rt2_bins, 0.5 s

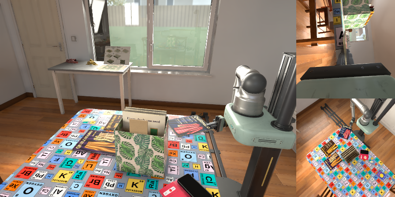R 199 -158 4, 88 47 0, 0 0 100, 6. Base. Camera 462 968 691, 13 -90 -40, -99 -15 0

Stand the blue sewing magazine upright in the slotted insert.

0 127 127 138 128 128 128 255 128 128 128
